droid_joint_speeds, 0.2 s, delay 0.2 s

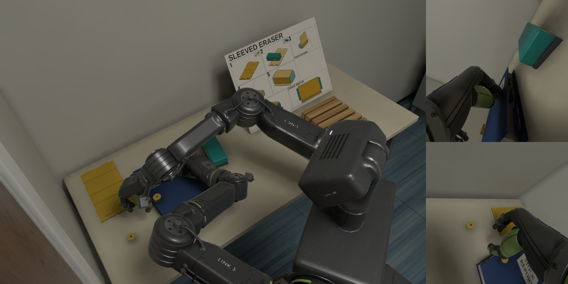R joints 108 8 -99 78 -103 69 -117, 561 60 879, -2 -1 -100, 98 22 -2, 36, tips 15 21 124, 23 72 125, 6 72 126, -10 41 66, -21 39 60. L joints 103 -3 -112 104 -161 81 -97, 509 -131 840, 70 12 -70, -61 59 -52, 0, tips 12 -46 122, 21 -51 126, 4 -51 127, -12 -47 122, -28 -85 109. Torso joints 231. Base. Camera 60 478 1748, 34 -61 -72, -90 -42 -7

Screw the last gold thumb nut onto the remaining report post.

[-0.18, -0.23, 0.03, -0.27, 0.02, -0.24, -0.39, 0.62, 0.000, 0.000, 0.000, 0.000, 0.000, 0.000, 0.000, 0.000, 0.000, 0.000, 0.000, 0.000, 0.000, 0.000, 0.000, 0.00, 0.00, 0.00, 0.00, 0.00, 0.00, 0.00, 1.00, 0.000, 0.000, 0.000, 0.000, 0.000, 0.000, 0.000, 0.000, 0.000, 0.000, 0.000, 0.000, 0.000, 0.000, 0.000, 0.000, 0.000, 0.000, 0.00]
